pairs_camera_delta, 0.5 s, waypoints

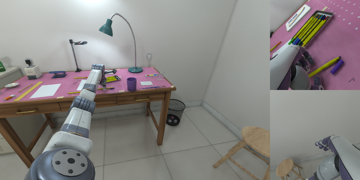R 546 122 -136, 22 14 96, 97 6 -23, 96, tips 15 -12 123, 21 106 124, 4 106 125, -13 107 122, -28 104 102. L -239 -11 935, 1 88 48, 19 47 -86, 20, tips 17 -23 106, 17 -71 108, 6 -44 74, -10 -40 66, -22 -39 60. Base. Head 49 29. Camera 442, 0 -88 -48

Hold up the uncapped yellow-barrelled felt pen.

R: position x=+0 y=+0 z=+0 | L: position x=+0 y=+6 z=+3 rotation rx=+0.1 ry=+0.0 rz=+0.0 thumb thumb_x=+0 thumb_y=+0 thumb_z=+0 index index_x=+0 index_y=+0 index_z=+0 middle middle_x=+0 middle_y=+0 middle_z=+0 ring ring_x=+0 ring_y=+0 ring_z=+0 little little_x=+0 little_y=+0 little_z=+0 | base forward=+0 left=+0 turn_left=+0.0
